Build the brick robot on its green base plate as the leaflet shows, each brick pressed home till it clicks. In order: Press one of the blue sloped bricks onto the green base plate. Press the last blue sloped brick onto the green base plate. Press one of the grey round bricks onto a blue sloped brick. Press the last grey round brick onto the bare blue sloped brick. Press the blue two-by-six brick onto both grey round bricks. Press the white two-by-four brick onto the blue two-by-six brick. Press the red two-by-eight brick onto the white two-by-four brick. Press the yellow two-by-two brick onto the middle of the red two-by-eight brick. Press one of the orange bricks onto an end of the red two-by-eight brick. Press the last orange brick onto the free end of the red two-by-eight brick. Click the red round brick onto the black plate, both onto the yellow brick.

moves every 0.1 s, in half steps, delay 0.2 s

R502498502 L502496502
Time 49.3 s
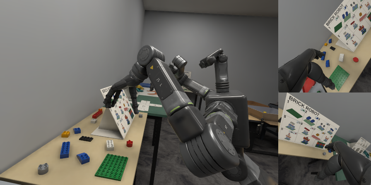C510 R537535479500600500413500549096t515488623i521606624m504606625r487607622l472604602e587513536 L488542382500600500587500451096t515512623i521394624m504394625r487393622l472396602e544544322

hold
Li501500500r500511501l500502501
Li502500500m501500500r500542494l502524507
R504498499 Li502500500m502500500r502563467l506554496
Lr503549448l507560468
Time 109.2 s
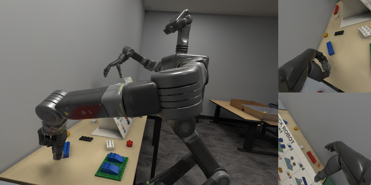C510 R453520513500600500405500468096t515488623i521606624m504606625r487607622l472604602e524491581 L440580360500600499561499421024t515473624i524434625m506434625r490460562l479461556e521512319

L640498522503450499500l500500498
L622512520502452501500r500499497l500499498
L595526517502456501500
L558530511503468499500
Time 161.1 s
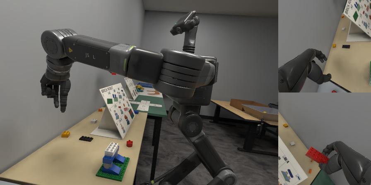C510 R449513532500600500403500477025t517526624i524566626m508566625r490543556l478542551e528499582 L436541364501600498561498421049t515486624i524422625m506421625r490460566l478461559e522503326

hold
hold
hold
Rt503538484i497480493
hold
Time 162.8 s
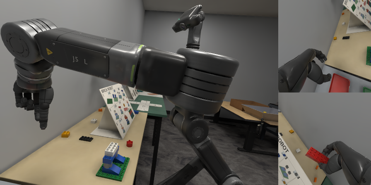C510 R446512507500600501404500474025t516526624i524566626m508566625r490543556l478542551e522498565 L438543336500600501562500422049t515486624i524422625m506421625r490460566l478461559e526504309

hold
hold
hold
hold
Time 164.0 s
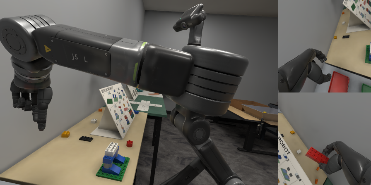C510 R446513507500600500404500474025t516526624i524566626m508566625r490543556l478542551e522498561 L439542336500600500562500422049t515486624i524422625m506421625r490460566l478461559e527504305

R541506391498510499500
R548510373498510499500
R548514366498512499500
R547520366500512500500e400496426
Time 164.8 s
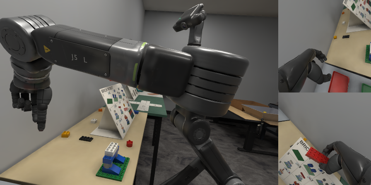C510 R461519462501600499401501485025t516526624i524566626m508566625r490543556l478542551e496498543 L439542336500600500562500422049t515486624i524422625m506421625r490460566l478461559e527504305

R529554372498504499500e436474384
R526560375498504499500e446478375
R522566378497504501500e456494371
R521568381497506501500e467512366
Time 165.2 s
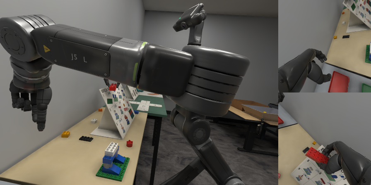C510 R468529435502600498401501489025t516526624i524566626m508566625r490543556l478542551e480494520 L439542335500600500562500422049t515486624i524422625m506421625r490460566l478461559e527504305

R522572384499508502500e476532364
R524576385500510500500e489542360
R524578385499514502500e501546361
R525578387499518502500e516550362
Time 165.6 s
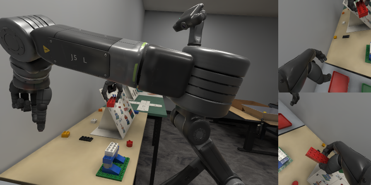C510 R472544411501600498400501493025t516526624i524566626m508566625r490543556l478542551e473496493 L439542335500600500562500422049t515486624i524422625m506421625r490460566l478461559e527504305

R525576392499520502500e529562367
R526568403500520500500
R524560417502520501500
R518544438502518501500
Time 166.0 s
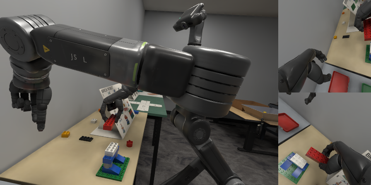C510 R477560387500600499400500506025t516526624i524566626m508566625r490543556l478542551e475505465 L439542335500600500562500422049t515486624i524422625m506421625r490460566l478461559e527504305

R516534455500516500500
R511522472500510500500
R507514483499506502500
R503506493
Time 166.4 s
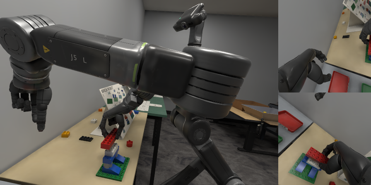C510 R480569375500600500402500518025t516526624i524566626m508566625r490543556l478542551e483513448 L439542335500600500562500422049t515486624i524422625m506421625r490460566l478461559e527504305

hold
hold
hold
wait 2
R502496505500502500500
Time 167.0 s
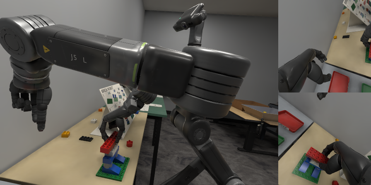C510 R481571373500600500402500519025t516526624i524566626m508566625r490543556l478542551e485515445 L439542335500600500562500422049t515486624i524422625m506421625r490460566l478461559e527504305

R502496507
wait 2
Rt503538483i498481493m497481491
hold
R504500501500498500500
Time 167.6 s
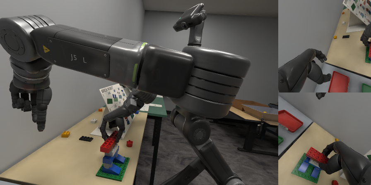C510 R481571374500600500402500520025t516526624i524566626m508566625r490543556l478542551e485515445 L439542335500600500562500422049t515486624i524422625m506421625r490460566l478461559e527504305

R506502500498492499500m500482492
R506506500498490499500e500512504
R504506501e503520503
R502506501e507522498
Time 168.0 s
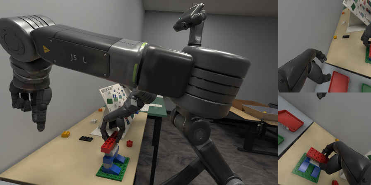C510 R481571373500600500402500518025t515526624i525566625m505566625r490543556l478542551e485515445 L439542335500600500562500422049t515486624i524422625m506421625r490460566l478461559e527504305

R502504501
R502506501
R501508503
R501510503
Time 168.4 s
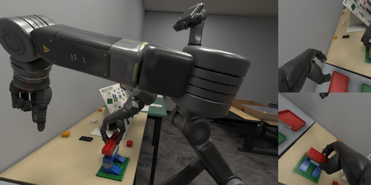C510 R481572373500600500401500516025t515526624i525566625m505567625r490543556l478542551e485519446 L439542335500600500562500422049t515486624i524422625m506421625r490460566l478461559e527504305

R501512503e505516498
R501518503e507524498
R501524503e509530499
R503528503i496480493e511528500
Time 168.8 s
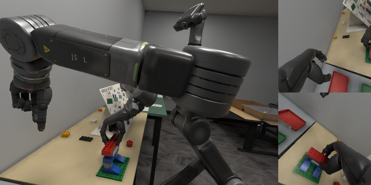C510 R481574373500600499401500516025t515526624i525566625m505566625r490543556l478542551e486520446 L439542335500600500562500422049t515486624i524422625m506421625r490460566l478461559e527504305

R503530503
R503530503
hold
hold
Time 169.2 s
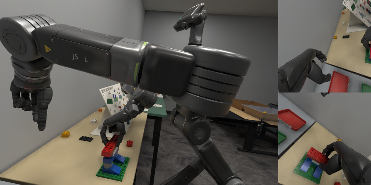C510 R481575373499600499401500516025t514526624i523566625m505566625r490543556l478542551e487523446 L439542335500600500562500422049t515486624i524422625m506421625r490460566l478461559e527504305

R502524505t504532488i498484495m500485494
R502520505t501513497i499494498m500494498
R502510505t500499500i500501500m500500501
R502502505t500499500i500501500m500501500
R503496503t500499500i500501500m500501500
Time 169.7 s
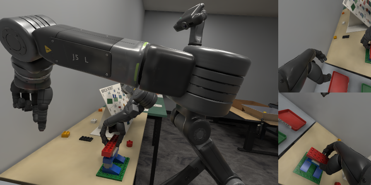C510 R481575373499600499401500516026t514525624i523566625m505566624r490543556l478542551e487524446 L439542335500600500562500422049t515486624i524422625m506421625r490460566l478461559e527504305

R503490503t500499500i500502500m500502500
R502482505t500495500i500505500m500505500r500499501l500500501
R501472509500496500500t501493500i500507500m501508500r500498503l500499503 L502498505
R497452529502488501500t501495500m501506500r500497505l501497504 L497506518499502502500
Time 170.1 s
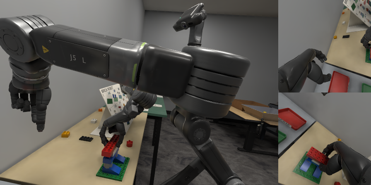C510 R481575373500600500401500516031t514523624i523569625m505569625r490543556l478542551e487524446 L439542335500600500562500422049t515486624i524422625m506421625r490460566l478461559e527504305

R491432555504478501500t501499500i501502500m501502500r500499506l501499504e462460554 L490518541497506503500
R484414584504468501500l501500502e444426588 L481536576494512509500
R478408605506460500500r500500502l500500502e443402613 L472552605491518512500
R475406617509456499500r500500502e454390632 L467562622490522513500
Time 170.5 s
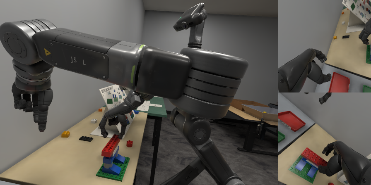C510 R480566378499600501400499508044t515517624i523575625m506576625r490540561l478539555e482519452 L438544338499600499561500421049t515486624i524422625m506421625r490460566l478461559e526505306

R475406619509454499500r500500502l500500502e472402646 L465564628492522514500
R471408617506454500500r500500502e490424655 L466566629494522515500
R468414619506456500500r500500502l501500502e509446658 L467568627494522515500
R463418621508456501500 L465568626494522515500
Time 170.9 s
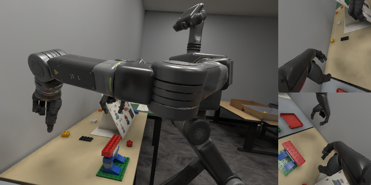C510 R475548400498600505402499478042t515518624i524575625m506575625r490541564l478539557e473499478 L431556361490599494549500413049t515486624i524422625m506421625r490460566l478461559e516510314

R459422626507456503500e542488665 L465566628493522517500
R456436629506458502500l500500501e559502661 L465566626493520517500
R454448632506458502500e575504652 L465564626495520517500
R452458634505456504500 L467564620496520516500
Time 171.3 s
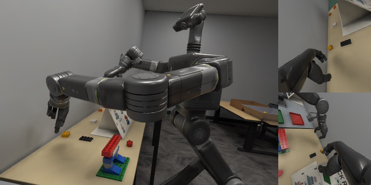C510 R467531425494599508414499449042t515518624i524575625m506575625r490541566l479539559e477491511 L423570387480598492535500406049t515486624i524422625m506421625r490460566l478461559e505517328

R449472635505458504500 L469558610498520516500
R450490637505458504500 L476548589499516514500
R452506638504460506500 L480536567498512510500
R457526636504460506500 L488522542500508506500
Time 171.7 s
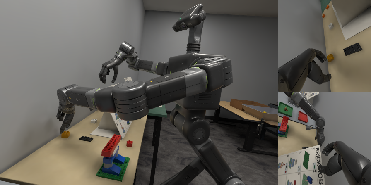C510 R457523452489599509432499426042t515518624i524575625m506575625r490541566l479539560e494494540 L415583411469595493521500402049t515486624i524422625m506421625r490460566l478461559e497525348

R460542633504462506500e585516557 L495514524500504504500
R467556627504464506500e575514545 L497506507
R472568625503466508500 Le498494506
R482580622504466506500
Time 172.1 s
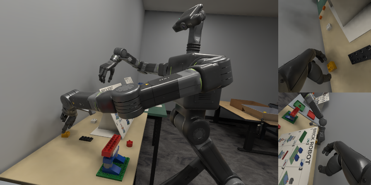C510 R447528480483598508455499411042t515518624i524575625m506575625r490541566l479539560e512499556 L412589422464593494515500401049t515486624i524422625m506421625r490460566l478461559e495529360

R488586618502468505500
R495594612503468503500
R498598609501466503500
R503602607501464503500
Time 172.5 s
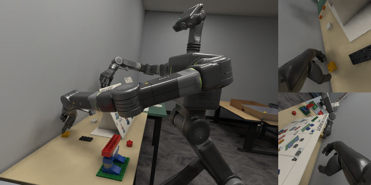C510 R442546508478597504479499402042t515518624i524575625m506575625r490541566l479539560e525502562 L411589423463593494515500401049t515486624i524422625m506421625r490460566l478461559e494528361

R506604605500464500500
R510602601501462498500
R511596592501460496500
R510582579504464495500
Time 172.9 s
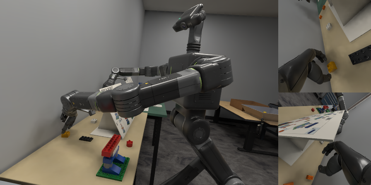C510 R442565528477597499500499400042t515518624i524575625m506575625r490541566l479539560e524506561 L411589423463593494515500401049t515486624i524422625m506421625r490460566l478461559e494528361

R507564563504470495500
R505548547504474495500
R504536538504478495500
R502524527503484497500
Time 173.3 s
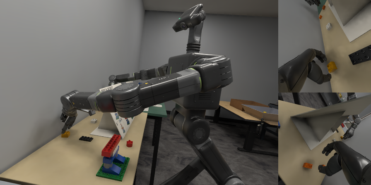C510 R443582544481598494525499403042t515518624i524575625m506575625r490541566l479539560e515513556 L411590423463593494515500401049t515486624i524422625m506421625r490460566l478461559e494528361

R503516519503490499500
R503506508503494499500
hold
hold
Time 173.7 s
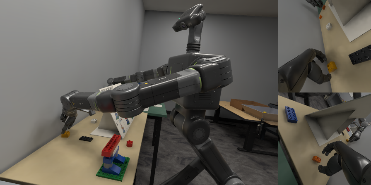C510 R444589551484599493537499407042t515518624i524575625m506575625r490541566l479539560e506518549 L411590422463593494515500401049t515486624i524422625m506421625r490460566l478461559e494528360

L503496499
hold
hold
hold
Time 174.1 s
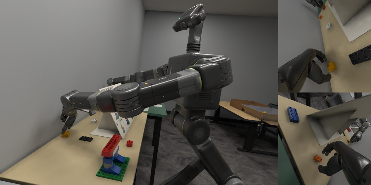C510 R444589551485599494537500407042t515518624i524575625m506575625r490541566l479539560e506518549 L411589423463593494515500401049t515486624i524422625m506421625r490460566l478461559e494528360

R502496494 L501498496
R503496493
hold
hold
L505508498500504500500t500499500i500501500m500501500
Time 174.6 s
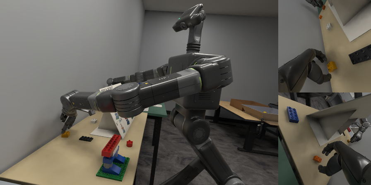C510 R444589550485599494537500407042t515518624i524575625m506575625r490541566l479539560e506518549 L411589422463593494515500401049t515486624i524422625m506421625r490460566l478461559e494528360

L506520496500508500500t500495500i500505500m500505500
L505528498500508500500
L504526500500506500500t500495500i500505500m500505500
L504516500t500496500i500505500m500505500
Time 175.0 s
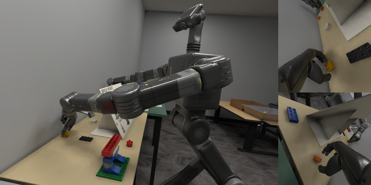C510 R444589550485599494537500407042t515518624i524575625m506575625r490541566l479539560e506518549 L412592422463593495512500401044t515483624i524425625m506424625r490460566l478461559e495529361

Lt500496500i500505500m500505500
Lt500496500i500505500m500505500
Lt500496500i500505500m500505500
Lt500496500i500505500m500505500
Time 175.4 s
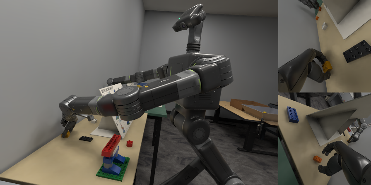C510 R444589550485599494537500407042t515518624i524575625m506575625r490541566l479539560e506518549 L412595422463593496510500401032t515478624i524431625m506431625r490460566l478461559e495531363

L503494499t500495499i500503499m500502499
L503476497499498502500t502482496i499507498m500507497r500499498l501500498
L506452496499494502500t503471490i498513495m500512494r500500497
L515414489500484500500t503468489i498515495m499514494r500500497l501500497
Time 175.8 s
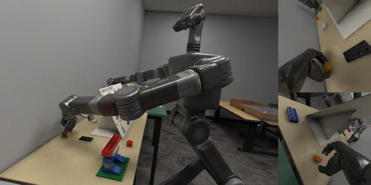C510 R444589550485599494537500407042t515518624i524575625m506575625r490541566l479539560e506518549 L412595422463593496510500401028t515477624i524434625m506433625r490460566l478461559e495531363

L531392480501472498500t503468489i498517495m499516494r500500497
L556392462502462501500r500500497l500500498e514448400
L578410449502454501500r500500497l500500498e530462396
L597434435503450499500t504468488r500500497l500499498e542476398
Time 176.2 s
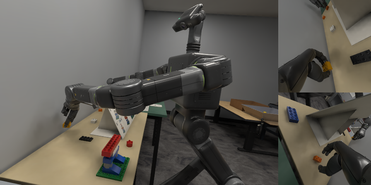C510 R444589550485599494537500407042t515518624i524575625m506575625r490541566l479539560e506518549 L416578419463593490524499403026t515475624i524434625m506434625r490460562l479461556e495524352

L608454427501448498500e552490407
L618472418501446498500r500499498l500499498
L618478418501446498500
L619482416499446497500
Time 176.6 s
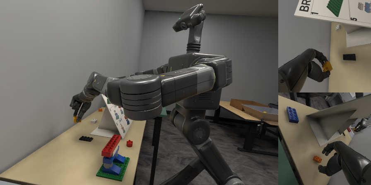C510 R444589550485599494537500407042t515518624i524575625m506575625r490541566l479539560e506518549 L436565405468592479556500417026t515475624i524435626m506434625r490460559l479460553e504518330

L621482417499446497500r500499498l500499498
L618486418499446497500
L614492418499446497500e551498458
L597506429499446497500r499498499e537498472
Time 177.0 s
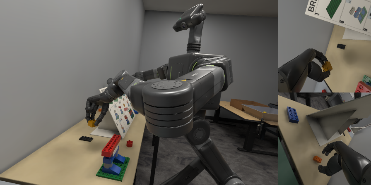C510 R444589550485599494537500407042t515518624i524575625m506575625r490541566l479539560e506518549 L460562388478593470582501443026t515475624i524434626m506434625r490459557l478459551e517519316

L578520443499450497500e523504485
L551526462499460497500e509514499
L528526479499472497500e500516506
L512518492499486497500
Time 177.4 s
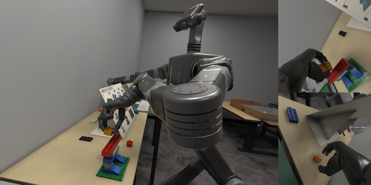C510 R444589550485599494537500407042t515518624i524575625m506575625r490541566l479539560e506518549 L479563375489593464597501475026t515475624i524434626m506434625r490457555l478458551e526520309

hold
hold
hold
hold
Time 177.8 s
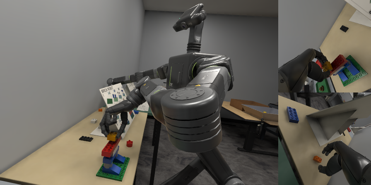C510 R444589550485599494537500407042t515518624i524575625m506575625r490541566l479539560e506518549 L481566373493593463599500484026t515475624i524434626m506434625r490457555l478458551e526522309

hold
hold
L501500498
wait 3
L503504499500498500500
L503510499500496500500
L502512501
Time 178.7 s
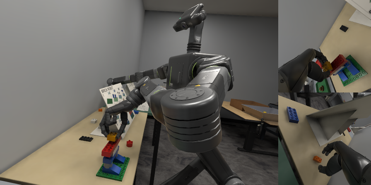C510 R444589550485599494537500407042t515518624i524575625m506575625r490541566l479539560e506518549 L481566373494593463599500484026t515475624i524434626m506434625r490457555l478458551e526522309

L501510498
L501510498
L501510498
L503514499
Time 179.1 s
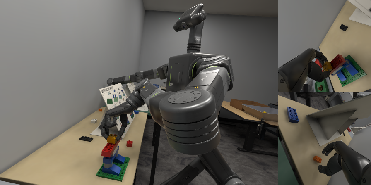C510 R444589550485599494537500407042t515518624i524575625m506575625r490541566l479539560e506518549 L481569373494593463599500485026t515475624i524435626m506434625r490457555l478458551e526523310

L503522499
L501528498
L501534496
L503534497
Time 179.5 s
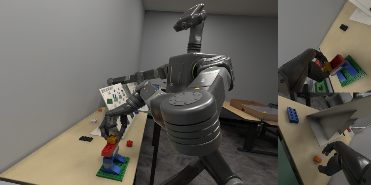C510 R444589550485599494537500407042t515518624i524575625m506575625r490541566l479539560e506518549 L481569374493593463599502486025t513475624i524435625m506434625r490457555l478458551e526524310

hold
hold
L502520494t505475492i498511496m500511496
L502516494t502491498i499504499m500504499
L502510494t500501500i500499500m500499500
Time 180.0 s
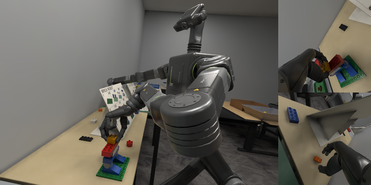C510 R444589550485599494537500407042t515518624i524575625m506575625r490541566l479539560e506518549 L481571374493592463599502486025t511476624i524436625m506435624r490457555l478458551e526525310

L502504494t501501500
L502498494t501501500i500498500m500499500
L503492497t500502500i500498500m500498500
L503492499502500501500t501504500i500493500m500494500r500501501l500501501
